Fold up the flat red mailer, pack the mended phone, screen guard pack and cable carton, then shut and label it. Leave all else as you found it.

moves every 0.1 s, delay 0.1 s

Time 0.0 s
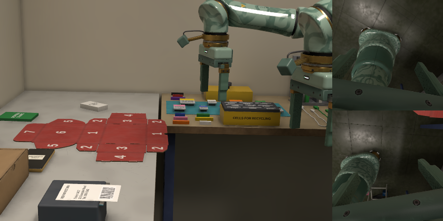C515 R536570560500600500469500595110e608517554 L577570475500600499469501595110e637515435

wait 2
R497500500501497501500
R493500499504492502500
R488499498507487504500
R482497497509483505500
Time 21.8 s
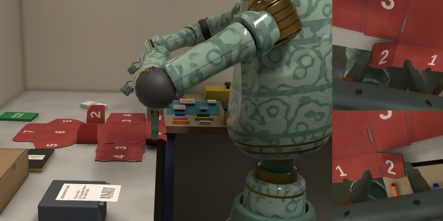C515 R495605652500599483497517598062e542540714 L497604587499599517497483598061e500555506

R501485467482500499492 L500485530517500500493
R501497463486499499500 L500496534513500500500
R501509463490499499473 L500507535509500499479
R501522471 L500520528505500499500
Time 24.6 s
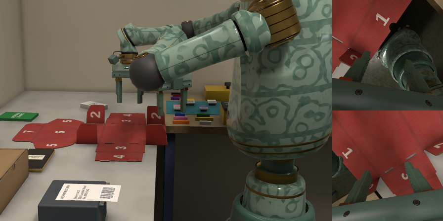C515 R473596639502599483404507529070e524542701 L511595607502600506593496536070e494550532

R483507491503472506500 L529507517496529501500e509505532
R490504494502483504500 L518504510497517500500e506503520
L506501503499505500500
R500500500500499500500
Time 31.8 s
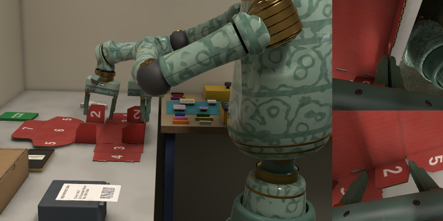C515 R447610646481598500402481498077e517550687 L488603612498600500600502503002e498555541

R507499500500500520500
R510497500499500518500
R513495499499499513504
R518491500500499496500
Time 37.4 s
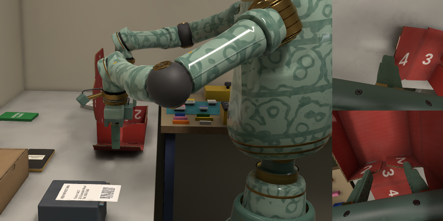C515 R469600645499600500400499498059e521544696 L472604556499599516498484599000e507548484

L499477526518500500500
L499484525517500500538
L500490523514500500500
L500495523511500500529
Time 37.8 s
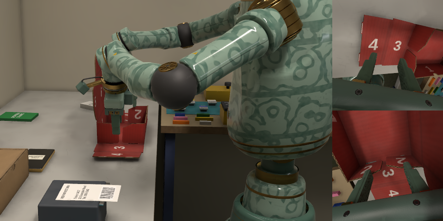C515 R469600645499600500400499498059e521544696 L471594566499591541498459591055e509549482

L499499524
L499502525
L500504530
L500506533
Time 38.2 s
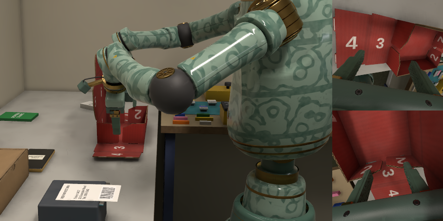C515 R469600645499600500400499498059e521544696 L471593576499587550499450587084e508552487

L500509533e492512528
L500512530500500500494
L500513524499500500500
L500513518496500500484
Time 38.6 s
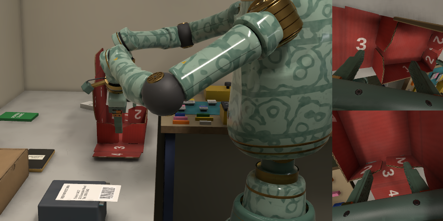C515 R469600645499600500400499498059e521544696 L471597590499587549499451587078e503556499

L500510512492500500500
L499507507489500501500
L499503503492499501500
hold
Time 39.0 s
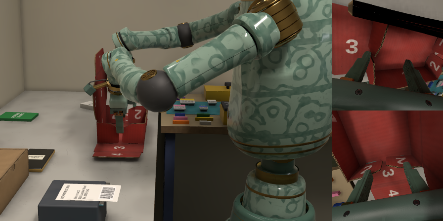C515 R469600645499600500400499498059e521544696 L471602596499592540499460592062e500556508

hold
hold
L500484495497501499484
L500469487494501499460
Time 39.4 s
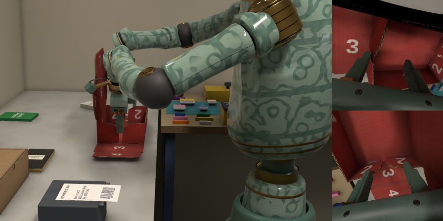C515 R469600645499600500400499498059e521544696 L471601596499593537498463593062e499555509

L499474472490501500461
L499488457486500500478
L499498451486500500500
L499506451488500499500
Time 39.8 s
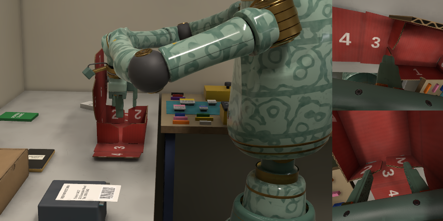C515 R469600645499600500400499498059e521544696 L471592582499598522499478598000e496545504

L499512451489500499500
L499515451490500500500
L499516452491500500500e513502475
L499518456491500500500e514504478
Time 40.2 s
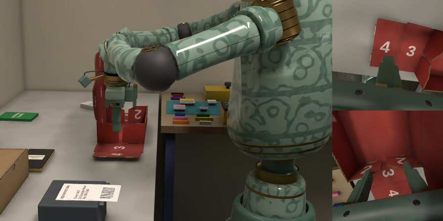C515 R469600645499600500400499498059e521544696 L471597560499600507498493600000e500541492

L500526473
L500534491
L500535500
L500528503
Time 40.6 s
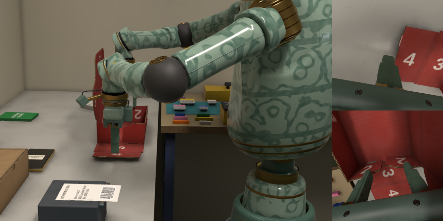C515 R469600645499600500400499498059e521544696 L472610551500600500498500600000e505546487

L500516507
L500505510
L499499508502500500500
L499495506504500500500
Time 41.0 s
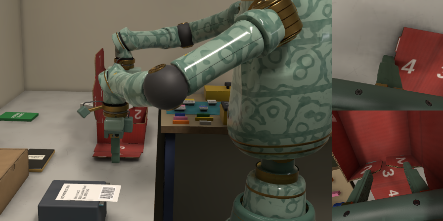C515 R469600645499600500400499498059e521544696 L472616553500600500498500600000e505551490

L499489506508500500500
L499482507511500500500
L499475511514500500500
L499469514515500500500
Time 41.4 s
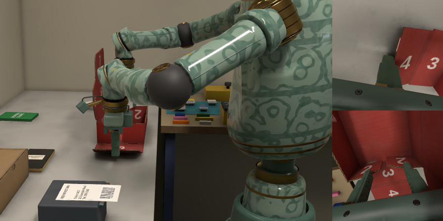C515 R469600645499600500400499498059e521544696 L472610555500599513499487599000e507550486

L500467518514500500500
L500469521513500500526
L500476522514500499500
L499483523515500499540
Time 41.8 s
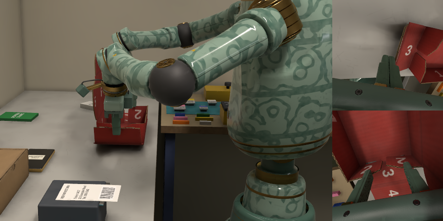C515 R469600645499600500400499498059e521544696 L472597563499594533499467594015e508547482

L499491524514500500530
L499496524510500500540
L500500525505500500528
L500503526502500500500
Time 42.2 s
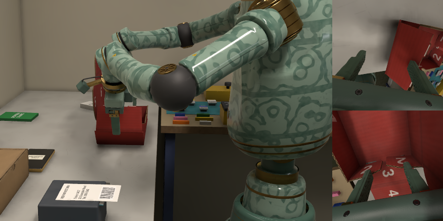C515 R469600645499600500400499498059e521544696 L471593573499587549499451587084e509549483

L500505530
L500507533
L500510533
L500513530499500500494
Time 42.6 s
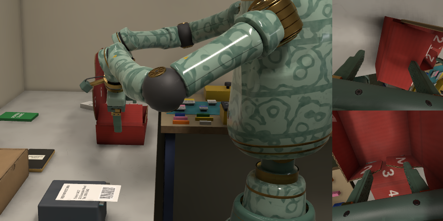C515 R469600645499600500400499498059e521544696 L471595586499586550499450586084e504553493

L500514524498500500500
L500514518495500500484
L500511511491500500500
L500508506489500500500
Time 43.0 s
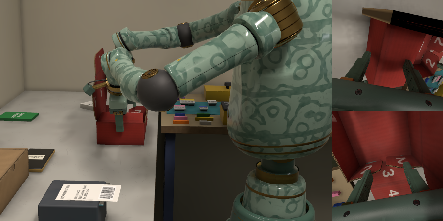C515 R469600645499600500400499498059e521544696 L471601596499589546499454589062e501555504

L499504503492500500500
hold
hold
hold
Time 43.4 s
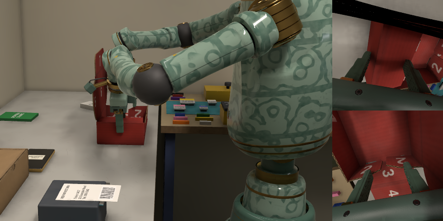C515 R469600645499600500400499498059e521544696 L471602597499593537499463593062e498553509

L500505500492500500493
L500508499484500500484
L500509498482500500500
L500510499482500500490
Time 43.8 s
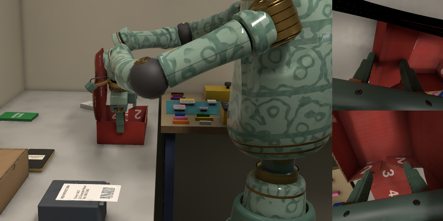C515 R469600645499600500400499498059e521544696 L471604596500597523498477597046e495550514

L499512496483500500500
L499513497487500500490
L500513496493500500492e502505510
L500513498
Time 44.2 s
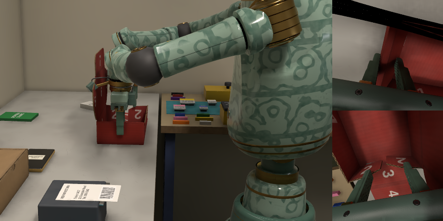C515 R469600645499600500400499498059e520544696 L471608594500600501499499600028e492546525

L500514497500500500500
L500511497500500500471
L499506496
L499504494
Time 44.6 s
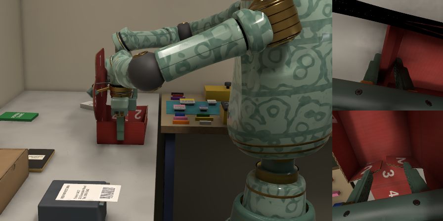C515 R469600645499600500400499498058e521544696 L471612594500600501499499600024e494549525

L499503495
L500501498
L500500497
L500499496
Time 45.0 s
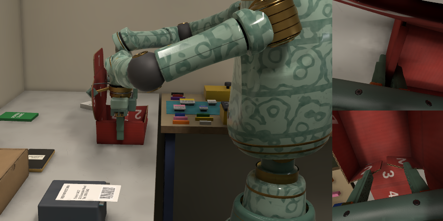C515 R469600645499600500400499498059e521544696 L471612592500600500499500600009e494549524

hold
hold
hold
L499502497500500500507
L499505498
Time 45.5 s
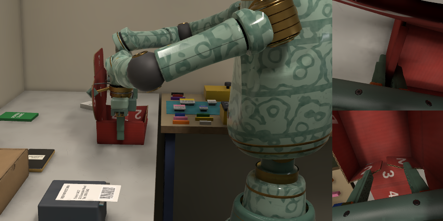C515 R469600645499600500400499498058e521544696 L471612592500600500499500600009e494549524

L499510498
L499514498
L499515498
L500515498
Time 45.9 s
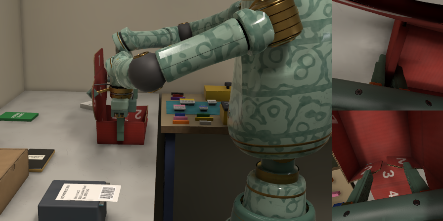C515 R470600645499600500400499498059e521544696 L471612592499600500499500600010e494549524

L500513498
L499510498500500499514
L499506498
L499500500
